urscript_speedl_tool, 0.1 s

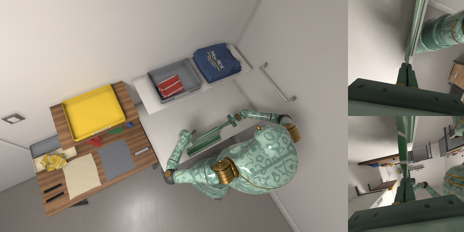R 514 1389 521, -86 23 -46, 48 2 -88, 2. L 214 1393 359, 23 97 -3, 46 -13 -88, 2. Base. Camera 2344, 7 92 39, 100 -7 0

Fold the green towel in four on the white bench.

speedl(in_tool([0.050, -0.077, 0.004, -0.01, -0.01, -0.05]), a=5) # right
rq_move(248) # right
speedl(in_tool([-0.009, -0.087, 0.039, 0.25, 0.00, 0.05]), a=5) # left
rq_move(249) # left
set_base([0.000, 0.000, 0.00])
